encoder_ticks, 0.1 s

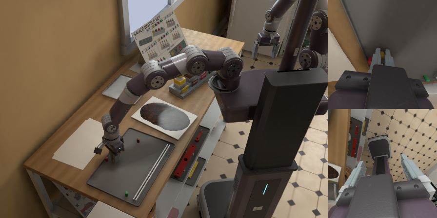R joints -18 7 23 121 0 29 18, 334 -100 262, 0 0 -100, 0 -100 0, 94. L joints 102 73 16 54 -1 36 -155, -50 682 23, -2 0 -100, -80 -60 1, 12. Torso joints 885. Base. Camera -969 575 1165, 73 -9 -68, -12 -99 0
1848,2123,2314,3429,2048,2375,2248,94,3212,2879,2230,2663,2033,2463,288,12,885,0,0,2048

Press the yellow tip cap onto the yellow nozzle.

1849,2124,2314,3428,2049,2374,2247,94,3208,2850,2240,2689,2033,2455,293,0,885,0,0,2048
